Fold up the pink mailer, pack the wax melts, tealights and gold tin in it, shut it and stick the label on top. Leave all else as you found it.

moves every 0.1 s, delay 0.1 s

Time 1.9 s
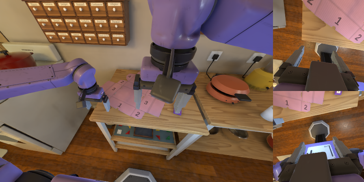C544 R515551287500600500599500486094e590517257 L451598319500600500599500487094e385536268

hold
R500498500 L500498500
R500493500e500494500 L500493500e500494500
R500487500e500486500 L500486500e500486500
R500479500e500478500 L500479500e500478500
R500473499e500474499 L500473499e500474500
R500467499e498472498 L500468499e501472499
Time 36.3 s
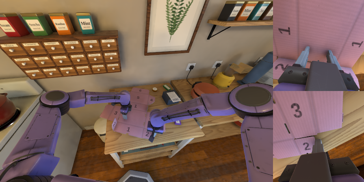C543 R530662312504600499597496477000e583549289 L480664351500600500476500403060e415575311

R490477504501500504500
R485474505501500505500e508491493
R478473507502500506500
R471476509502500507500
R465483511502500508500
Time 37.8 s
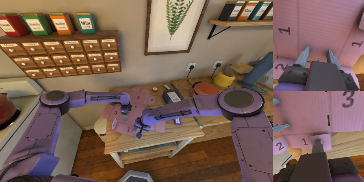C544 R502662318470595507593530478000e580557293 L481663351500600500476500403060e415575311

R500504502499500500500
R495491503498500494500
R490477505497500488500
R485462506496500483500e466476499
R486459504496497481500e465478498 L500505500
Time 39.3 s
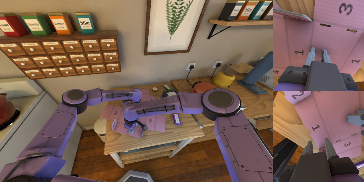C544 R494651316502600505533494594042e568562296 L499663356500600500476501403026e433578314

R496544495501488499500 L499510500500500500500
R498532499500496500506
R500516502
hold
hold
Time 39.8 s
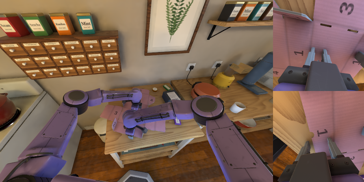C543 R493664315502600506523494597060e565570298 L500664357500600501476501403026e434578315

R501502510
R502501517500501500500
R502501519
R501499512
R500496507
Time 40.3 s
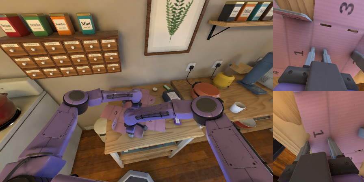C543 R494664318502600505523495597062e565571298 L500664357500600501476501403026e434578315

R501493506
R501487507e505493499
R501483509502501500500e505492499
R502479512504501500500
R502478514506500499500
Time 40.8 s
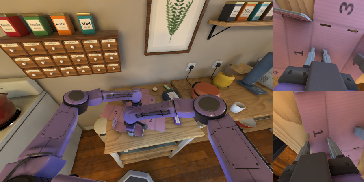C543 R494658319502600506523494597062e566568298 L500664357500600501476501403025e434578315

R503480514508500498500
R501486506507500498500
R499496496
R497506487
R495523481501500500500e491510502
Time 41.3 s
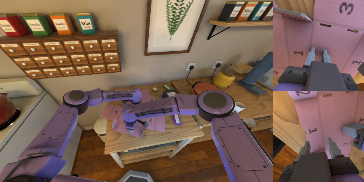C543 R494653320504599515523485596060e565562297 L500664357500600501476501403026e434578315

R495533483e491517503
R498529494501500500500
R502513507502500500500
R503495513503500499500
R503485512504500499500
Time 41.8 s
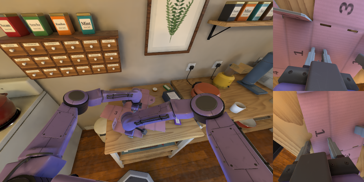C543 R493662318504598518523482596060e563566297 L500664357500600501476501403026e434578314

R502477512505500499500
R503475513506500498500e503484497
R504476516510500497500e499482496
R504482516514500496496
R503493512515500496500
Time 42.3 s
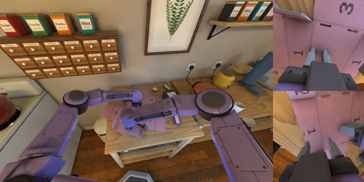C543 R495651323508595530522469592056e563558296 L500663357500600501476501403026e434578314

R501502506513500497483
R499510499508500498500
R498511495
R499509495
hold
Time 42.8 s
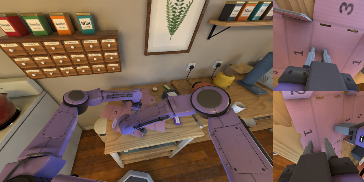C543 R495653323511590541521457588039e558556295 L500663357500600501476501403026e434578315

hold
R500501502500500500474
hold
hold
hold
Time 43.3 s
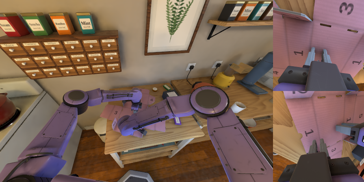C543 R495654323510590542521457588013e557556295 L500663357500600501476501403026e434578314

R500501501499500500487
hold
hold
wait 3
R501501503
hold
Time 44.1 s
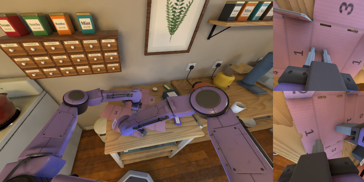C543 R494654323510591541521458588000e557556295 L500663357500600501476501403026e434578315

hold
hold
R500501501500500500540
R500501501500500500540
R500501501500500500540
R500501502500500500523
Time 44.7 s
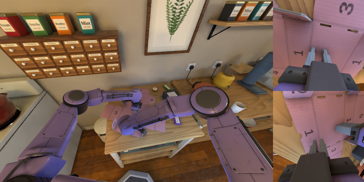C543 R495654323510590541521457588039e557557295 L500663357500600501476501403026e434578315

hold
hold
R500498500
R499485493498500501500e506492498
R496473485495500501500e510485496
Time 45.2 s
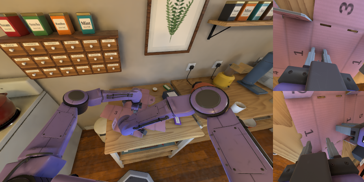C543 R495654323510590541521457588050e557556295 L500663357500600501476501403026e434578314

R494477476485500504503e518494499
R493492471476500506508e520509503
R495502479478500505500
R497504490487500503500
hold
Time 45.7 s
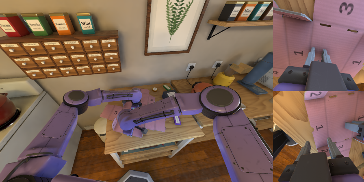C544 R492648313505598518523481595058e564557295 L499664357500600501476501403026e434578314

hold
hold
R500501501500500500503
hold
hold
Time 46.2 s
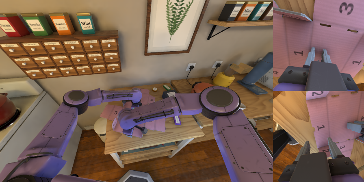C543 R492648312504598517523482596061e565557296 L500664357500600501476501403026e434578315

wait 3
R501514505496500501500
R501527508493500501500
R502537511491500502500
R502537510492500502500e503533505
R502531507495500502500
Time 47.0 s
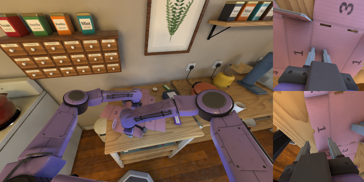C544 R492657315503599510523490597061e565566297 L500664357500600501476501403026e434578314

R501524504497500501500
R500513502
hold
hold
R502502510
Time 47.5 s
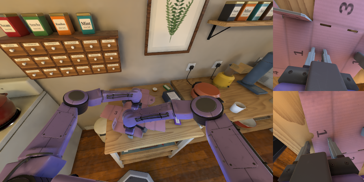C543 R493664316502600506523494597061e565570298 L499664357500600501476501403026e434578315

R504502517
R504501518501501500497
R503500512
R502497509
R502493508
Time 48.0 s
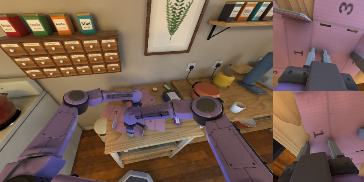C543 R493664319501600505524495597061e565571298 L500664357500600501476501403025e434578315

R502487509
R502483510e504491499
R502479512504500499500e502489499
R503478514506500498500 L499511498
R503480514508500498500
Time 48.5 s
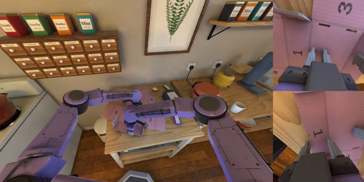C543 R494659320502600505524494597061e566568298 L500663357500600501476501403025e434578315

R502486508508500498500
R499495496
R496506486503500499500
R495523481e492509502
R495533484e491518503
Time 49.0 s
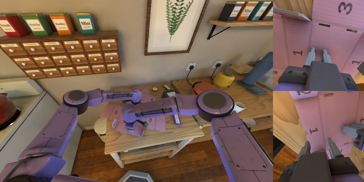C543 R494654320504599515524484596059e564563297 L500664357500600501476501403026e434578315

R499529494501500500500e495515502
R501513506502500500500e497508501
R503495512504500499500
R503484512504500499500
R503477512505500499500
